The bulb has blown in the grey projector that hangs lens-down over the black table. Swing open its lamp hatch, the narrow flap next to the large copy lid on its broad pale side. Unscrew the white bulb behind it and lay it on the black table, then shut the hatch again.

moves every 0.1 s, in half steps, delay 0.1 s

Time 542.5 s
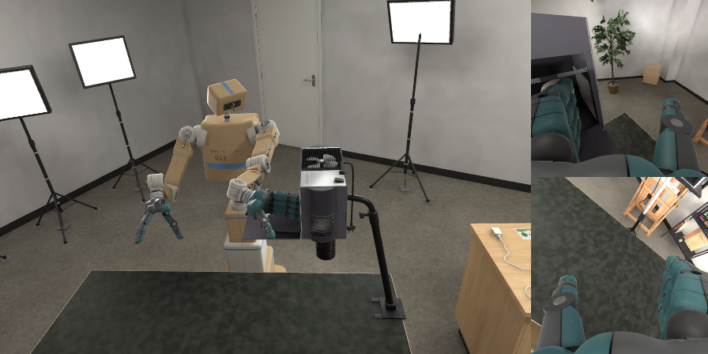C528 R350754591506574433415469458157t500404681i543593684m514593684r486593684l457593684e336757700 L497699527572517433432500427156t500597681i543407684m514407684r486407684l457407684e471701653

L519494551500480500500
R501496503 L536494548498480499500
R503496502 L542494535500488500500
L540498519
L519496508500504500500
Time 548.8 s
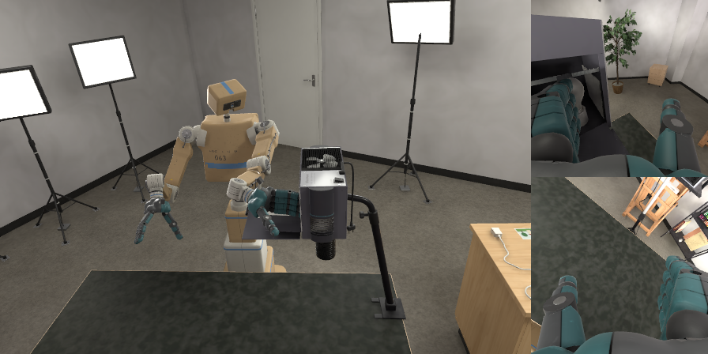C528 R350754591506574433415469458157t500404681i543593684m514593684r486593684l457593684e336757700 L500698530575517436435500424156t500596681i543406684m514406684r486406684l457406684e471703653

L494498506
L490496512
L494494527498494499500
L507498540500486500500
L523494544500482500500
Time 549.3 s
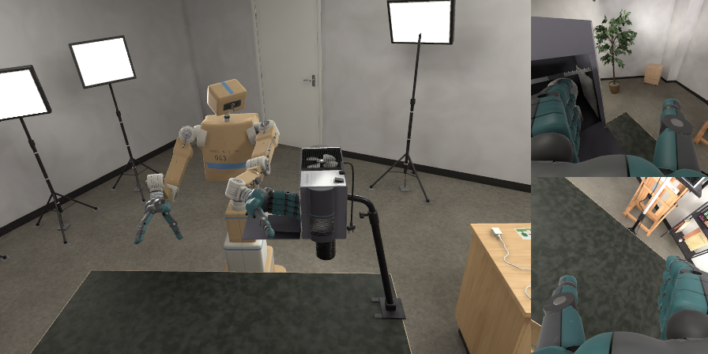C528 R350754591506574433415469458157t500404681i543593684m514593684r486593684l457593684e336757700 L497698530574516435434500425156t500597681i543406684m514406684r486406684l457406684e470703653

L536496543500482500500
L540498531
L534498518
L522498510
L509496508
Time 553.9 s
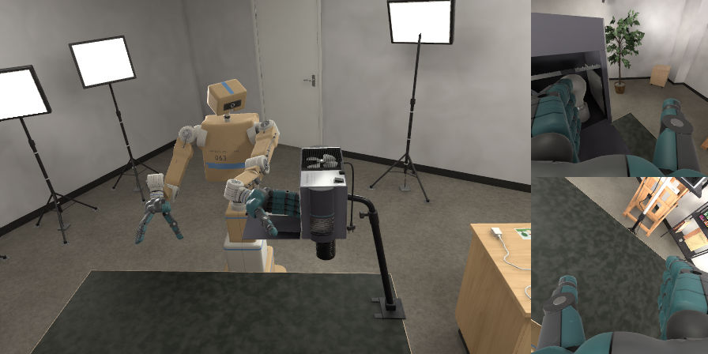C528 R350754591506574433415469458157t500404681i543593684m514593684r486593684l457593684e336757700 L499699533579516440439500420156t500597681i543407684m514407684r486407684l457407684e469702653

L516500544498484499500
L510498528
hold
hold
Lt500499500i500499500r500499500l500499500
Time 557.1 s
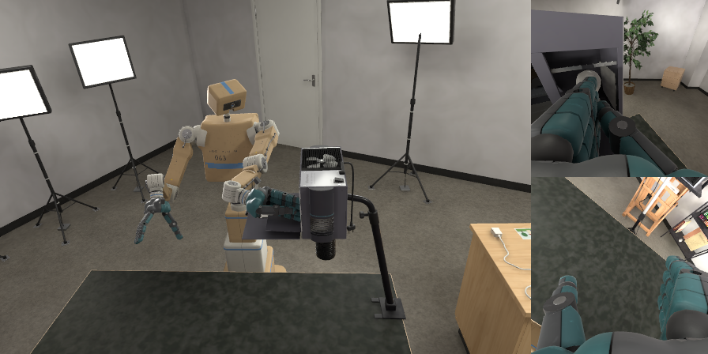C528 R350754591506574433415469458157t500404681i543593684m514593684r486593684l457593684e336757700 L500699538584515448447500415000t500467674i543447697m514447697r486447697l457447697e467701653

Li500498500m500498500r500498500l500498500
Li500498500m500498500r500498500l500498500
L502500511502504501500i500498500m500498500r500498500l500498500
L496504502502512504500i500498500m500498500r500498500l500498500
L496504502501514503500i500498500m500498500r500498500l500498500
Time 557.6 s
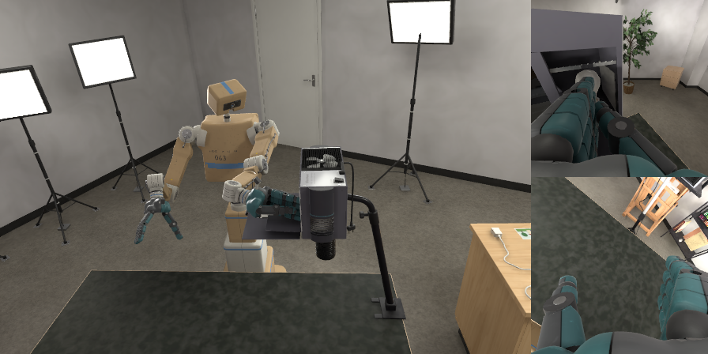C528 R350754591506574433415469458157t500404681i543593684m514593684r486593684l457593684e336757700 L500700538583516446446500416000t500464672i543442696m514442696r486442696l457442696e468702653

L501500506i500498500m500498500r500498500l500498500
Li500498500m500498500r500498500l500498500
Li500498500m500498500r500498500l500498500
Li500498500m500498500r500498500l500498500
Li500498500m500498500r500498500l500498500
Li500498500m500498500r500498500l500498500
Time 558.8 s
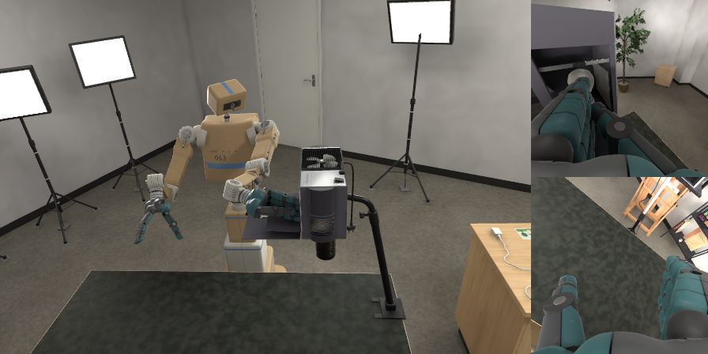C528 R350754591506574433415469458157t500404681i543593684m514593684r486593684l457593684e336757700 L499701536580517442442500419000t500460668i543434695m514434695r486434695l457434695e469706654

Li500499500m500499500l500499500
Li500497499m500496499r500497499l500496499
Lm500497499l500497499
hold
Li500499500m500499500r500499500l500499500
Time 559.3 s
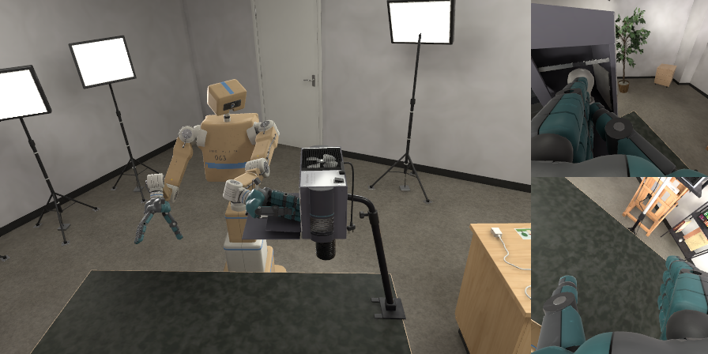C528 R350754591506574433415469458157t500404681i543593684m514593684r486593684l457593684e336757700 L499701536580517442442500419002t500458667i543430694m514430694r486430694l457430694e469706654

Li500499500m500499500r500499500l500499500
Lt500505504i500499500m500499500r500499500l500499500
Li500499500m500499500r500499500l500499500
Li500499500m500499500r500499500l500499500
Lt500504503i500499500m500499500r500499500l500499500
Lt500504503i500499500m500499500r500499500l500499500
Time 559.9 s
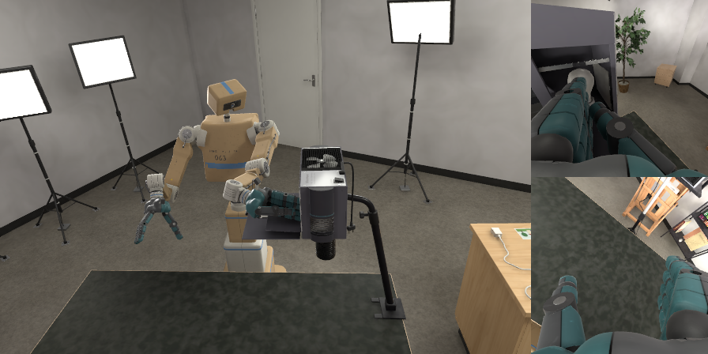C528 R350754591506574433415469458157t500404681i543593684m514593684r486593684l457593684e336757700 L499701536580517442442500419007t500461669i543428693m514428693r486428693l457428693e469706654

Lt500504503i500499500m500499500r500499500l500499500
Lt500504503i500499500m500499500r500499500l500499500
Li500499500m500499500r500499500l500499500
Lt500503502i500499500m500499500r500499500l500499500
Lt500503502i500499500m500499500r500499500l500499500
Lt500504502i500499500m500499500r500499500l500499500
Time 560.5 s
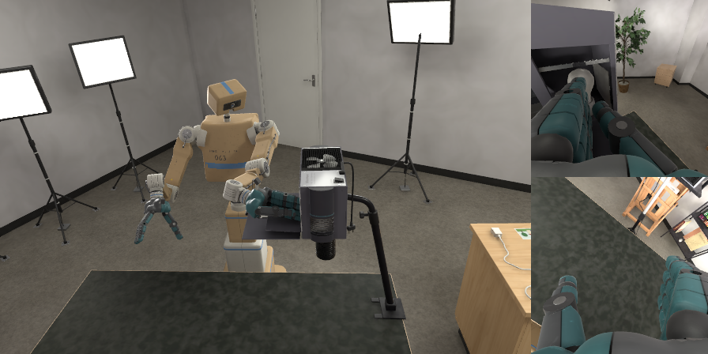C528 R350754591506574433415469458157t500404681i543593684m514593684r486593684l457593684e336757700 L499701536580517442442500419013t500466673i543427693m514427693r486427693l457427693e469706654

Lt500504503i500499500m500499500r500499500l500499500
Lt500505503i500499500m500499500r500499500l500499500
Lt500505503i500499500m500499500r500499500l500499500
Lt500505503i500499500m500499500r500499500l500499500
Lt500505503i500499500m500499500r500499500l500499500
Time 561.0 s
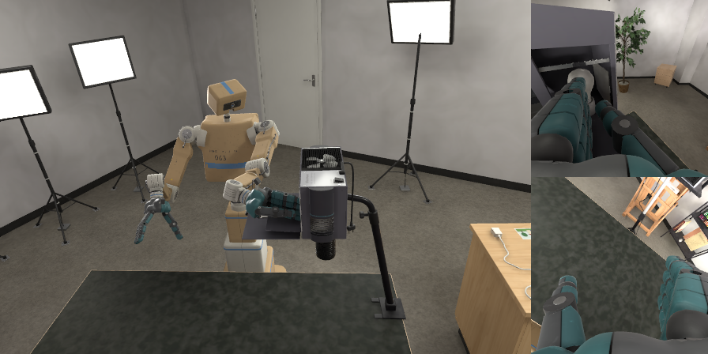C528 R350754591506574433415469458157t500404681i543593684m514593684r486593684l457593684e336757700 L499701536580517442442500419018t500471676i543426693m514426693r486426693l457426693e469706654

Lt500505503i500499500m500499500r500499500l500499500
Lt500505503i500499500m500499500r500499500l500499500
Lt500505503i500499500m500499500r500499500l500499500
Li500499500m500499500r500499500l500499500
Lt500504502i500499500m500499500r500499500l500499500
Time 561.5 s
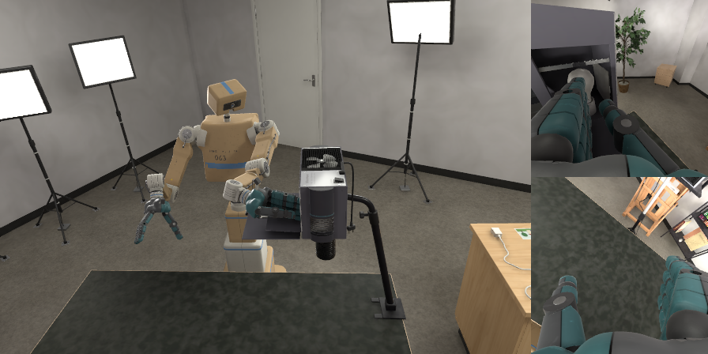C528 R350754591506574433415469458157t500404681i543593684m514593684r486593684l457593684e336757700 L499701536580517442442500419025t500476679i543426693m514426693r486426693l457426693e469706654

Lt500504502i500499500m500499500r500499500l500499500
Lt500504502i500499500m500499500r500499500l500499500
Lt500505503i500499500m500499500r500499500l500499500
Lt500505502i500499500m500499500r500499500l500499500
Lt500505502i500499500m500499500r500499500l500499500
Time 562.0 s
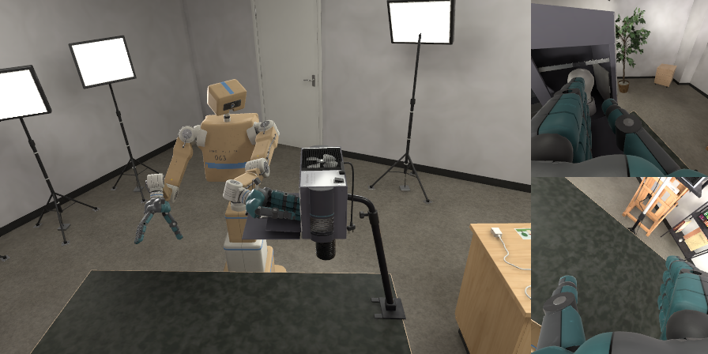C528 R350754591506574433415469458157t500404681i543593684m514593684r486593684l457593684e336757700 L499701536580517442442500419031t500481682i543425693m514425693r486425693l457425693e469706654

Lt500505502i500499500m500499500r500499500l500499500
Lt500505502i500499500m500499500r500499500l500499500
Lt500505502i500499500m500499500r500499500l500499500
Lt500505502i500499500m500499500r500499500l500499500
Lt500505502i500499500m500499500r500499500l500499500
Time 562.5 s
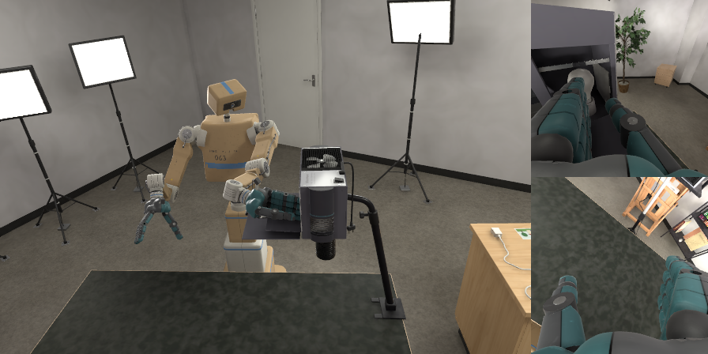C528 R350754591506574433415469458157t500404681i543593684m514593684r486593684l457593684e336757700 L499701536580517442442500419037t500487684i543424692m514424692r486424692l457424692e469706654

Lt500505502i500499500m500499500r500499500l500499500
Lt500505502i500499500m500499500r500499500l500499500
Lt500505502i500499500m500499500r500499500l500499500
Lt500505502i500499500m500499500r500499500l500499500
Lt500505502i500499500m500499500r500499500l500499500
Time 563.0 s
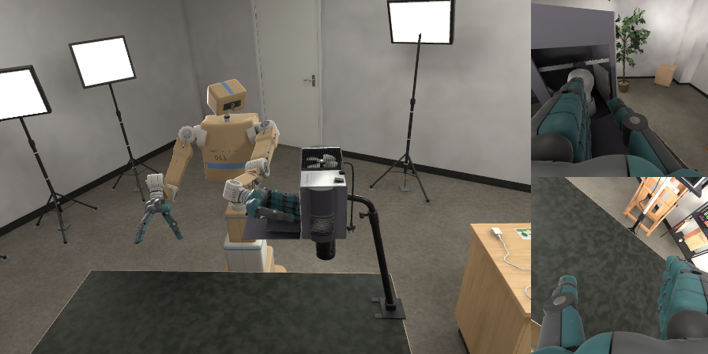C528 R350754591506574433415469458157t500404681i543593684m514593684r486593684l457593684e336757700 L499701536580517442442500419044t500493687i543424692m514424692r486424692l457424692e469706654

Lt500505502i500499500m500499500r500499500l500499500
Lt500506502i500499500m500499500r500499500l500499500
Lt500505502i500499500m500499500r500499500l500499500
Lt500486494i500523505m500523505r500523505l500523505
L508496513t500451472i500559504m500559504r500559504l500559504
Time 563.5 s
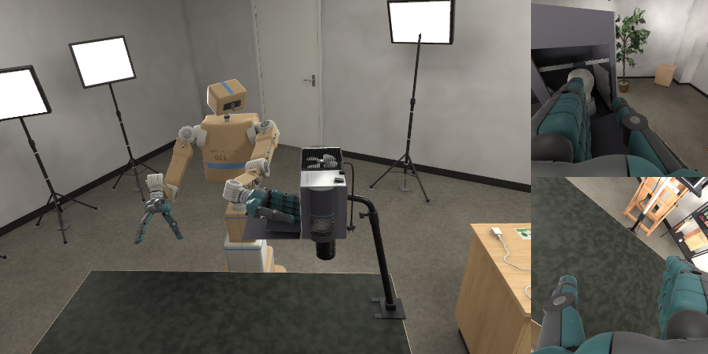C528 R350754591506574433415469458157t500404681i543593684m514593684r486593684l457593684e336757700 L499701536580517442442500419051t500500689i543423692m514423692r486423692l457423692e469706654

L513496513498498499500i500556503m500556503r500556503l500556503
L513496513i500540499m500540499r500540499l500540499
L508496513500498500500i500522498l500522498
Lt500477483m500518499r500518499
Lt500475481
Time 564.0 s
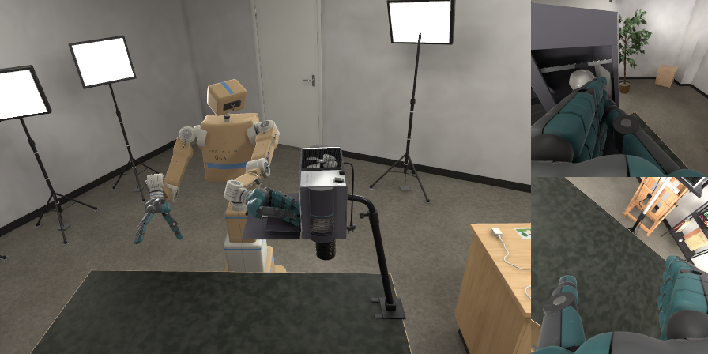C528 R350754591506574433415469458157t500404681i543593684m514593684r486593684l457593684e336757700 L500701536581516443443500418000t500477680i543465698m514465698r486465698l457465698e470706654

Lt500477483i500499500m500498500r500498500l500499500
Li500499500m500498500r500498500l500499500
Lt500476483
Lt500478484i500499500m500499500r500499500l500499500
Lt500478485i500499500m500499500r500499500l500499500
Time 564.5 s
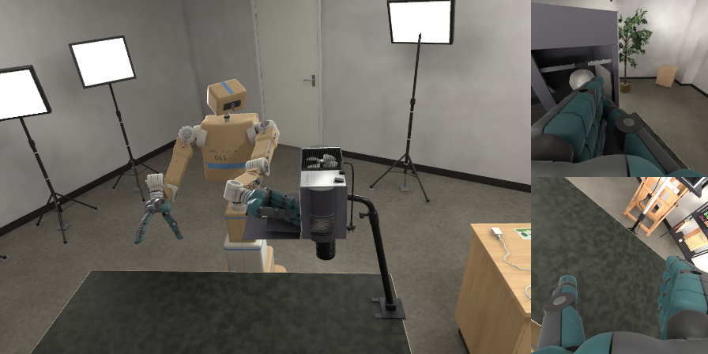C528 R350754591506574433415469458157t500404681i543593684m514593684r486593684l457593684e336757700 L500701536581517444443500418000t500475678i543460698m514460698r486460698l457460698e470706654

Li500499500m500499500r500499500l500499500
Li500499500m500499500r500499500l500499500
Li500499500m500499500r500499500l500499500
L504496512i500499500m500499500r500499500l500499500
Li500499500m500499500r500499500l500499500
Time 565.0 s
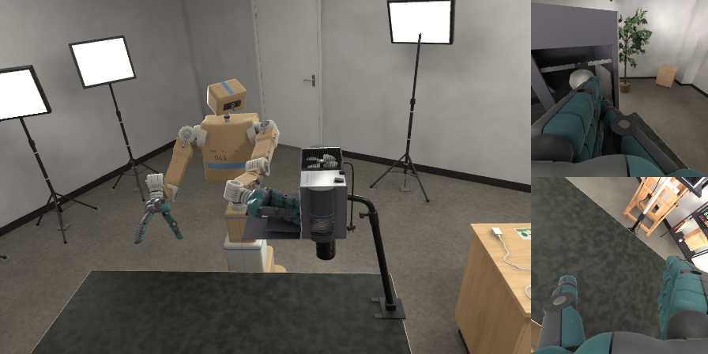C528 R350754591506574433415469458157t500404681i543593684m514593684r486593684l457593684e336757700 L500701536581517444443500418000t500471676i543454698m514454698r486454698l457454698e470706654

Li500499500m500499500r500499500l500499500
Li500499500m500499500r500499500l500499500
Li500499500m500499500r500499500l500499500
Li500492499m500492499r500492499l500492499
L504498512
L505498511498500499500i500492499m500492499r500492499l500492499
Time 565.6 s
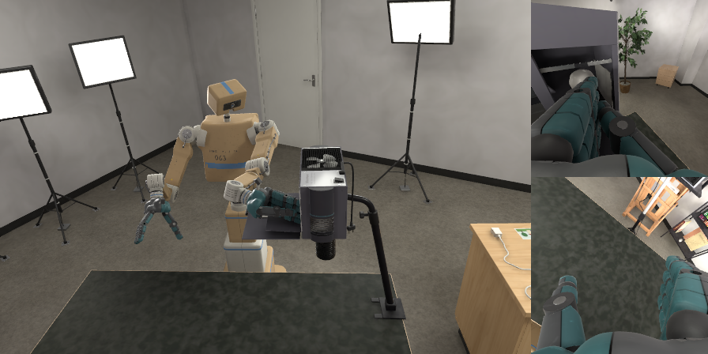C528 R350754591506574433415469458157t500404681i543593684m514593684r486593684l457593684e336757700 L500701536581517444443500418000t500467673i543446697m514446697r486446697l457446697e470705654

L507498512498498499500i500493499m500493499r500493499l500493499
L506500513i500493499m500493499r500493499l500493499
Li500493498m500493498r500493498l500493498
L506500513500500500500i500493498m500493498r500493498l500493498
Li500493498m500493498r500493498l500493498
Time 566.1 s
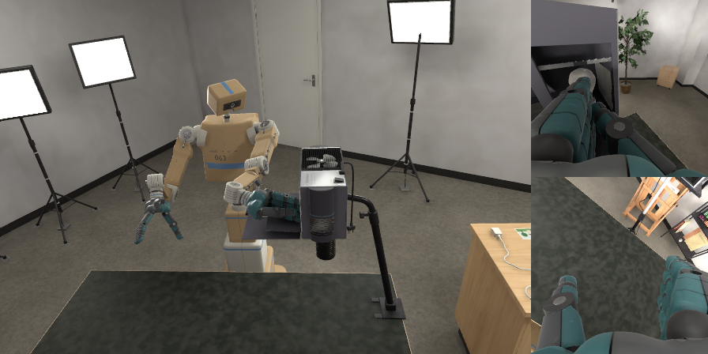C528 R350754591506574433415469458157t500404681i543593684m514593684r486593684l457593684e336757700 L500702536582516444444500417000t500460668i543434695m514434695r486434695l457434695e469703653

L506496516i500493498m500493498r500493498l500493498
L505496518500500500500i500492498m500492498r500492498l500492498
Li500491497m500491497r500491497l500491497
Li500491497m500491497r500491497l500491497
Li500493497m500493497r500493497l500493497
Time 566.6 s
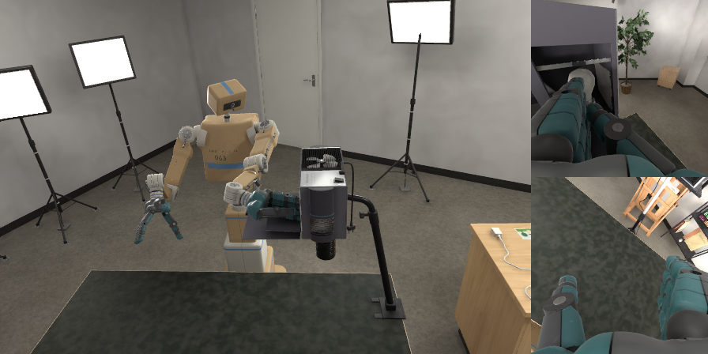C528 R350754591506574433415469458157t500404681i543593684m514593684r486593684l457593684e336757700 L500701535582516445444500417007t500455664i543422692m514422692r486422692l457422692e468700653

Li500493497m500493497r500493497l500493497
Li500493497m500493497r500493497l500493497
L507498519498498499500i500491496m500491496r500491496l500491496
Li500489495m500489495r500489495l500489495
L506496521i500488494m500488494r500488494l500488494
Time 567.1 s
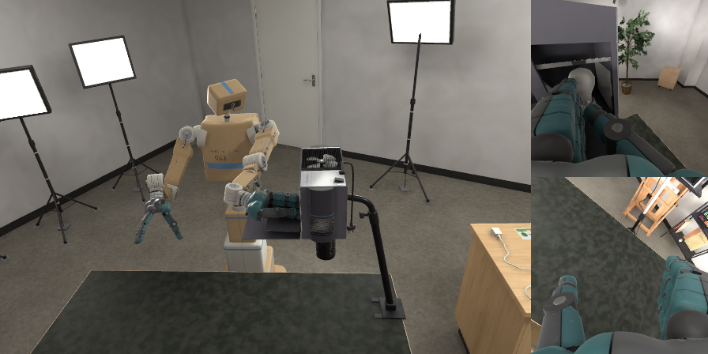C528 R350754591506574433415469458157t500404681i543593684m514593684r486593684l457593684e336757700 L501702535583515446445499416017t500454664i543411687m514411687r486411687l457411687e467698653

Li500486493m500486493r500486493l500486493
Li500486492m500486492r500486492l500486492
L508496520i500485491m500485491r500485491l500485491
Li500485491m500485491r500485491l500485491
Li500484489m500484489r500484489l500484489
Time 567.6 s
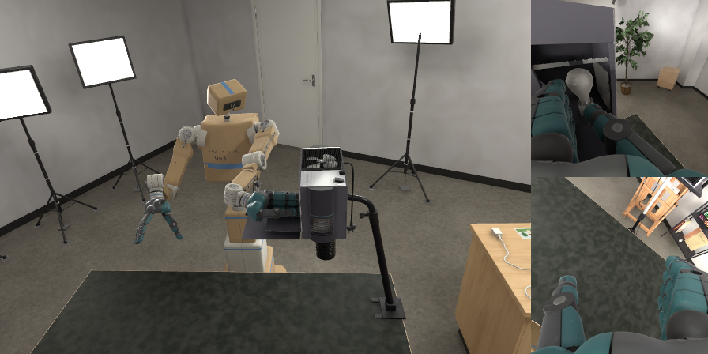C528 R350755591506574433415469458157t500404681i543593684m514593684r486593684l457593684e336757700 L500702534582515445444499417034t500454664i543394678m514394678r486394678l457394678e466696653

L510494533500498500500i500498499m500498499r500498499l500498499
L507488536499498502500i500499500m500499500r500499500l500499500
L507484536496498502500i500499500m500499500r500499500l500499500
L507482529495500504500i500499500m500499500r500499500l500499500
L506486523496500502500i500499500l500499500
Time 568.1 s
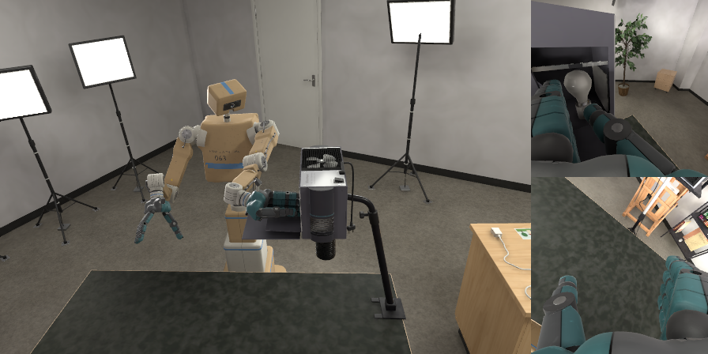C528 R350754592506573432415469458157t500404681i543593684m514593684r486593684l457593684e336757700 L500700533581514443443495418038t500454664i543390677m514390677r486390677l457390677e467698653

L506486521496502502500
L504486519498502503500
L507494519499500502500i500499500l500499500
hold
L505498518
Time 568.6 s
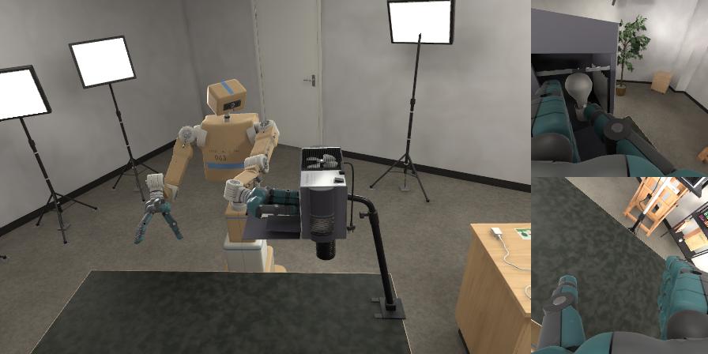C528 R350754591506574433415469458157t500404681i543593684m514593684r486593684l457593684e336757700 L500697534580514442442491419038t500454663i543390676m514390676r486390676l457390676e469701653

hold
L507496514499502502500
L514498507499504502500
L519498503497506501500
hold
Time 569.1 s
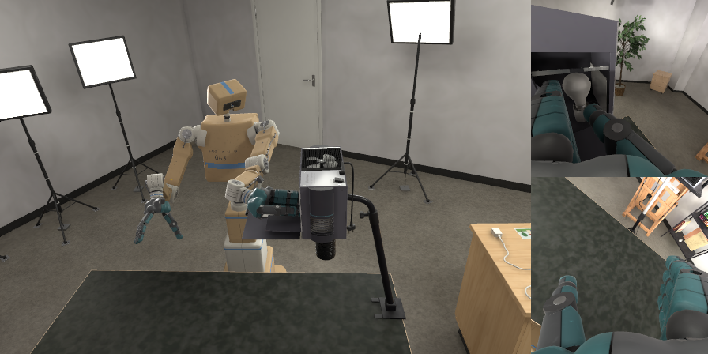C528 R350754591506574433415469458157t500404681i543593684m514593684r486593684l457593684e336757700 L501698532579514440441491420039t500454663i543389676m514389676r486389676l457389676e470701653

hold
hold
hold
hold
hold
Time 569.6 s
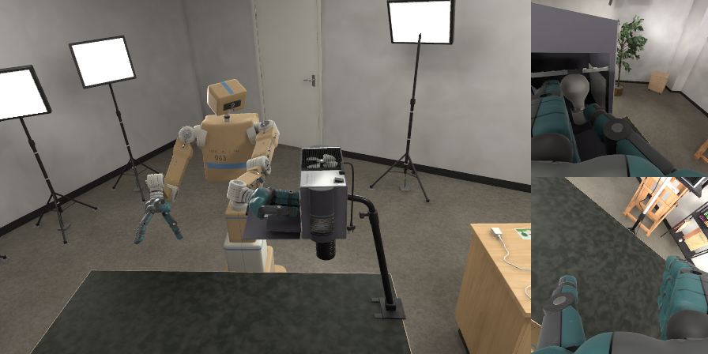C528 R350754591506574433415469458157t500404681i543593684m514593684r486593684l457593684e336757700 L502698532578514439440490421038t500454663i543389676m514389676r486389676l457389676e471703653

hold
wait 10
L525500517500498500500
L547502519502494501500
L555504515
L548502510
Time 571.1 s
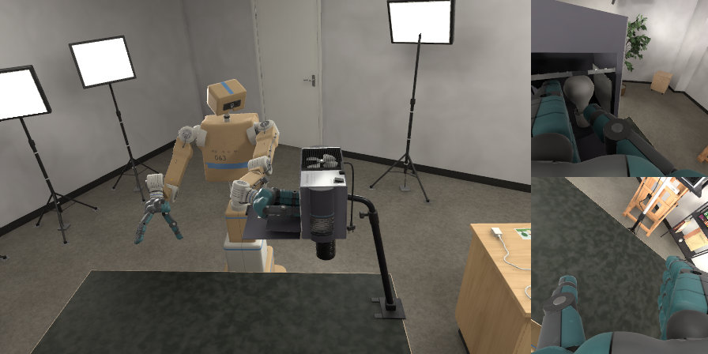C528 R350754591506574433415469458157t500404681i543593684m514593684r486593684l457593684e336757700 L507698533580514441442490419038t500453663i543389676m514389676r486389676l457389676e473704653

L529502507500502500500
L509498504500506500500
L500496507
L499496512m500499500r500499500
Li500499500l500499500
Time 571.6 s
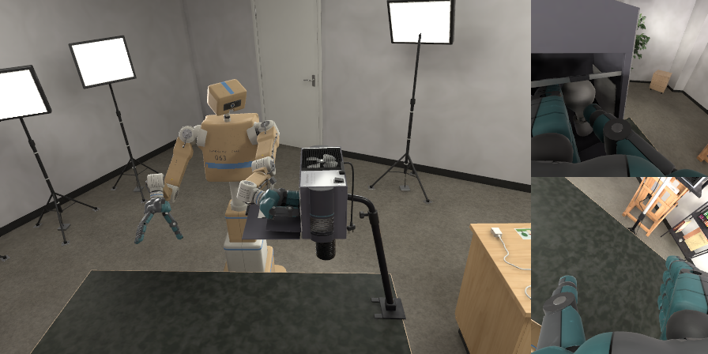C528 R350754591506574433415469458157t500404681i543593684m514593684r486593684l457593684e336757700 L512699531578515440441491420039t500453663i543389676m514389676r486389676l457389676e477705652

hold
hold
L501496513m500499500r500499500
L497496512i500499500l500499500
L490496512498502499500
L484496513
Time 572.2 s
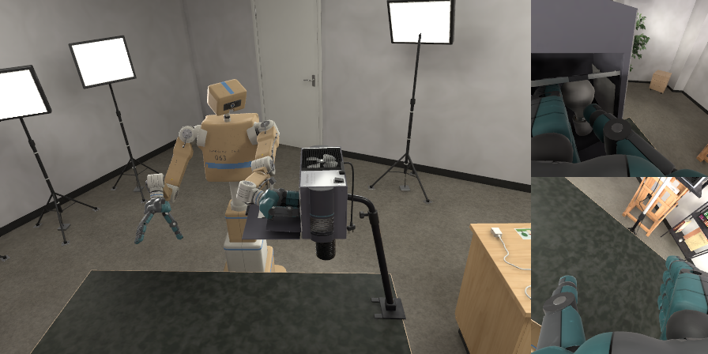C528 R350754591506574433415469458157t500404681i543593684m514593684r486593684l457593684e336757700 L511699531578514440440490420040t500453663i543388675m514388675r486388675l457388675e476704652

L482496512500502500500i500499500m500499500r500499500l500499500
L482494510500504500500
L482496510
L483498511500504500500i500499500m500499500r500499500l500499500
L491496511
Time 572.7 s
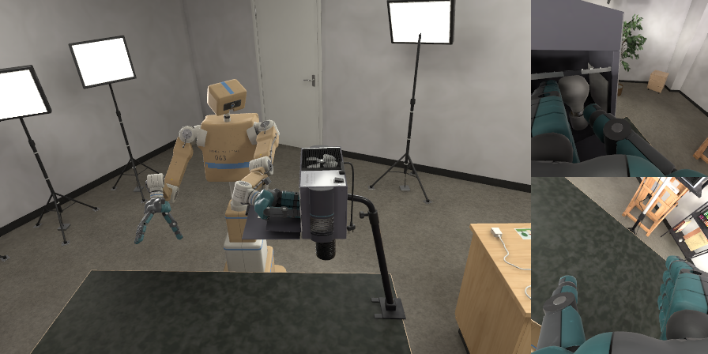C528 R350754591506574433415469458157t500404681i543593684m514593684r486593684l457593684e336757700 L506699530577514438439490422041t500453663i543387674m514387674r486387674l457387674e474704653

hold
hold
hold
hold
hold
L506496516
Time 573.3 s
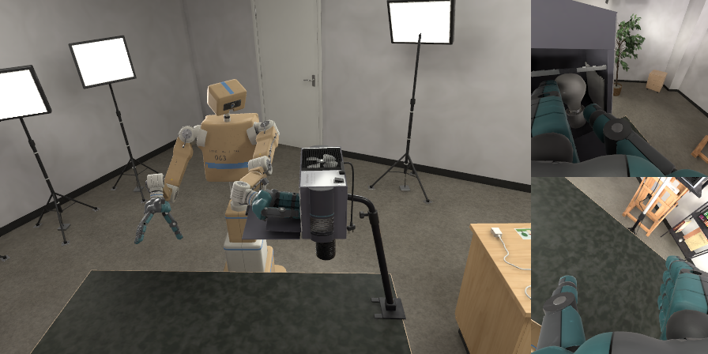C528 R350754591506574433415469458157t500404681i543593684m514593684r486593684l457593684e336757700 L504699530577514437438490422041t500453663i543386674m514386674r486386674l457386674e473704653

hold
hold
hold
hold
L499496516499498502500
L500496519
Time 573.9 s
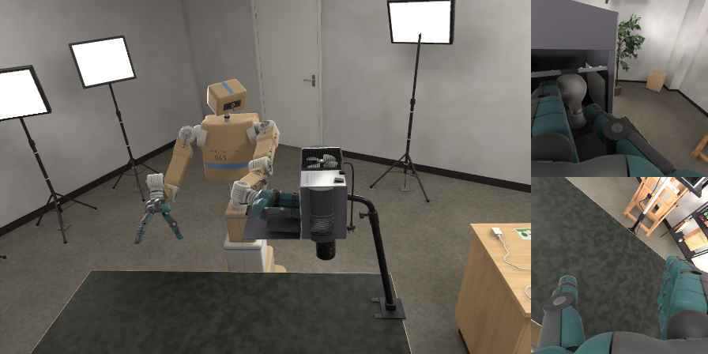C528 R350754591506574433415469458157t500404681i543593684m514593684r486593684l457593684e336757700 L505699530576514437438490422041t500453663i543386674m514386674r486386674l457386674e473705653

L515494522500496500500
L536496521500494500500
L546496518
L542498513
L526498508
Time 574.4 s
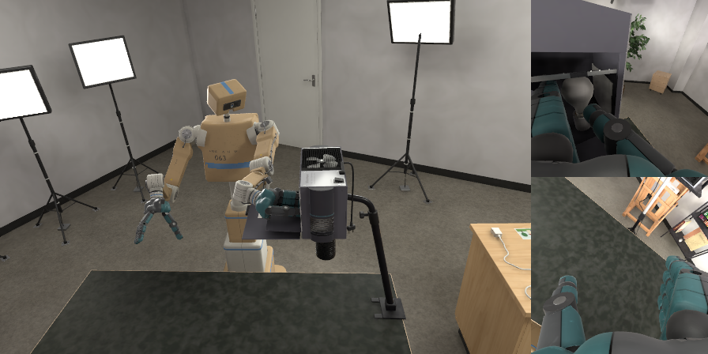C528 R350754591506574433415469458157t500404681i543593684m514593684r486593684l457593684e336757700 L510699532579514440441490420041t500453663i543386674m514386674r486386674l457386674e476705653

L508494506498502499500
L492496509
L482496512500502500500
L480494513500504500500
L481496514i500499500m500499500r500499500l500499500
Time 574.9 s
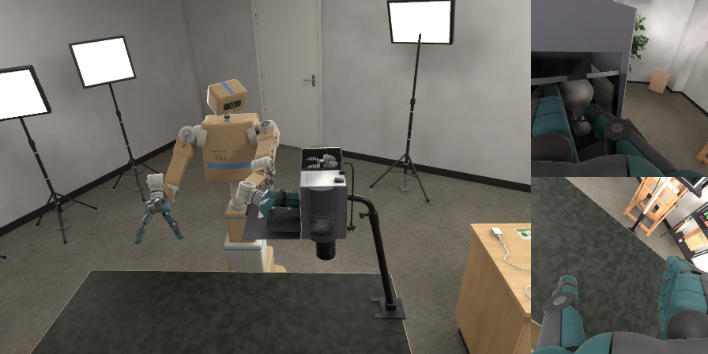C528 R350754591506574433415469458157t500404681i543593684m514593684r486593684l457593684e336757700 L511699530578514439440490421041t500453663i543386674m514386674r486386674l457386674e476704653

L481496511500502500500
L480496508500502500500
L480496508500504500500
L482496510500506500500
L491496511
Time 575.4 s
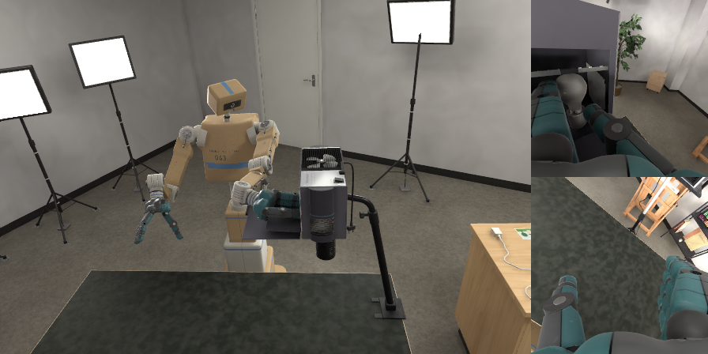C528 R350754591506574433415469458157t500404681i543593684m514593684r486593684l457593684e336757700 L504699530577514437438490422042t500453663i543386673m514386673r486386673l457386673e473703653

hold
hold
hold
L505496518500498500500i500494495m500494495r500494495l500494495
L507496522500496500500
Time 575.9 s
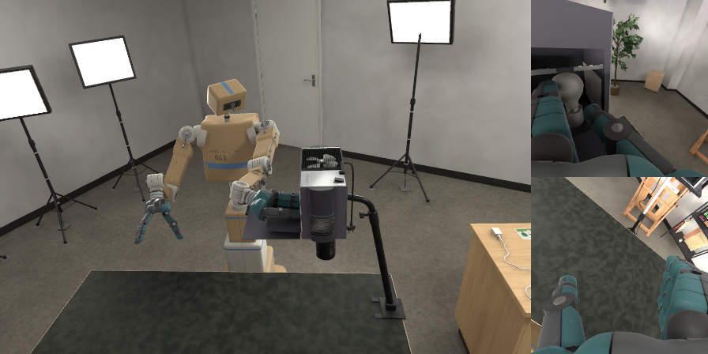C528 R350754591506574433415469458157t500404681i543593684m514593684r486593684l457593684e336757700 L503699529576514436437490423042t500453663i543385673m514385673r486385673l457385673e473704653

L522496524500494500500i500494495m500494495r500494495l500494495
L539496524500494500500i500494495m500494495r500494495l500494495
L547496519498496499500i500496497m500496497r500496497l500496497
L546498514i500495495m500495495r500495495l500494495
L531498511500500500500i500494495m500494495r500494495l500494495
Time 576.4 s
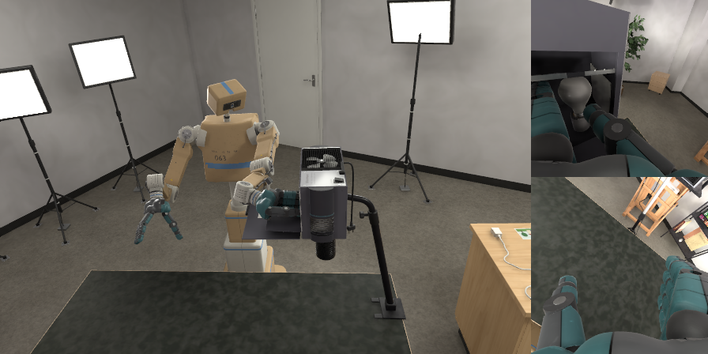C528 R350755591506574433415469458157t500404681i543593684m514593684r486593684l457593684e336757700 L510699531578513439440489421050t500453663i543378668m514378668r486378668l457378668e475705653

L513494509500504500500i500494495m500494495r500494495l500494495
R499496504 Li500495495m500495495r500495495l500495495
Li500495495m500495495r500495495l500495495
Li500495495m500495495r500495495l500495495
Li500497497m500497497r500497497l500497497
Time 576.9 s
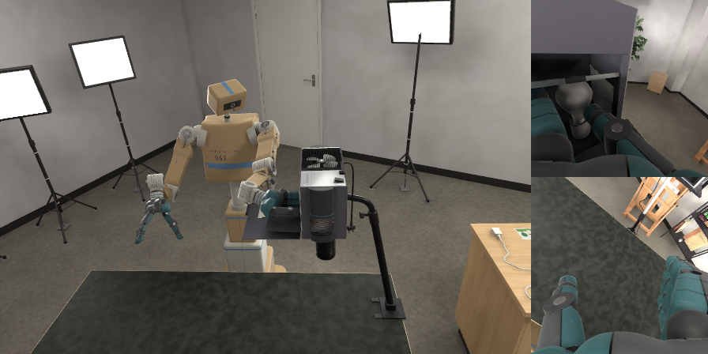C528 R350754591506574433415469458157t500404681i543593684m514593684r486593684l457593684e336757700 L512699530577513438439489422057t500453663i543371661m514371661r486371661l457371661e478706653

hold
Li500509508m500509508r500509508l500509508
Li500515513m500515513r500515513l500515513
Li500516512m500515512r500515512l500516512
Li500509507m500509507r500509507l500509507
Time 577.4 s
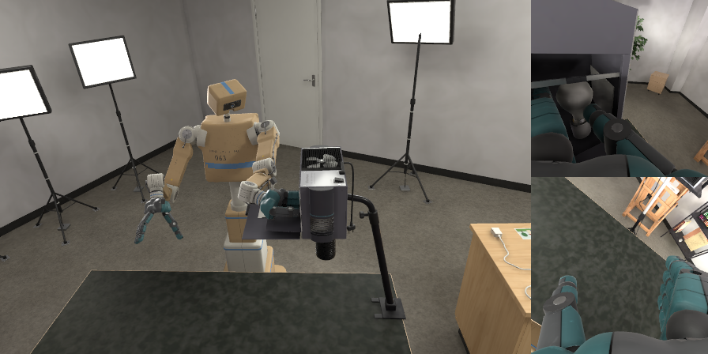C528 R350754591506573432415469458157t500404681i543593684m514593684r486593684l457593684e336757700 L512699530577513438439489422048t500453663i543379669m514379669r486379669l457379669e478706653

Li500501500m500501500r500501500l500501500
Li500500499m500500499r500500499l500500499
Li500496497m500496497r500496497l500496497
Li500501500m500501500r500501500l500501500
Li500501501m500501501r500501501l500501501
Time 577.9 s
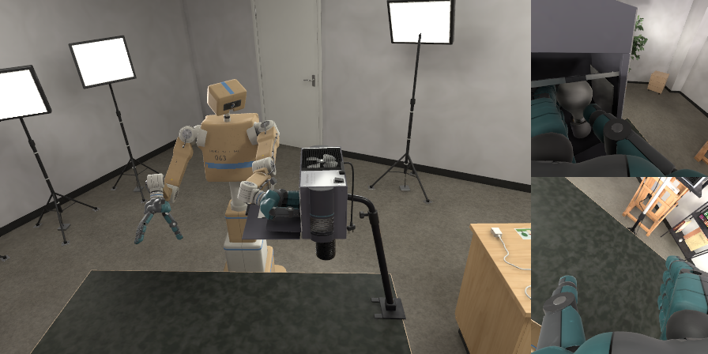C528 R350754591506574433415469458157t500404681i543593684m514593684r486593684l457593684e336757700 L512699530577513438439490421045t500453663i543383671m514383671r486383671l457383671e477706653

hold
hold
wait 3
L499496512
Li500499498m500499498r500499498l500499498
Li500497497m500497497r500497497l500497497
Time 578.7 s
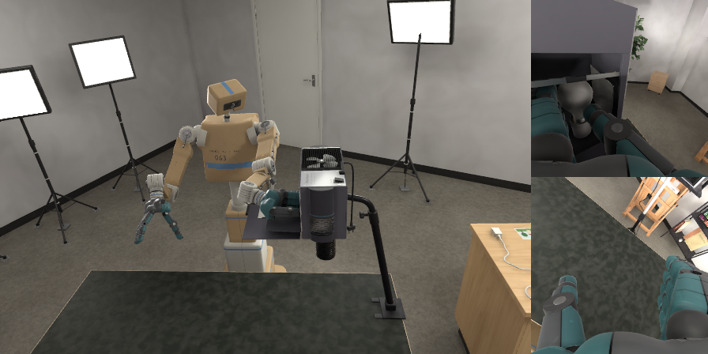C528 R350754591506574433415469458157t500404681i543593684m514593684r486593684l457593684e336757700 L512699530577513438439490421043t500453663i543385672m514385672r486385672l457385672e477705653

Li500496496m500496497r500496496l500496496
Li500499499m500499499r500499499l500499499
Li500502502m500502502r500502502l500502502
L504494512499502502500i500506505m500506505r500506505l500506505
L506492509i500506505m500506505r500506505l500506505
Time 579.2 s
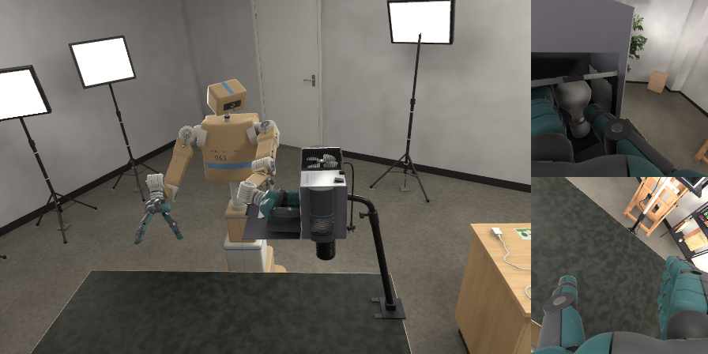C528 R350754591506574433415469458157t500404681i543593684m514593684r486593684l457593684e336757700 L512699529577514438439490421045t500453663i543382670m514382670r486382670l457382670e477705652

hold
Lm500505503
Li500504502r500504502l500504502
L501496506501504498500i500503501m500503501r500503501l500503501
Li500501500m500501500r500501500l500501500
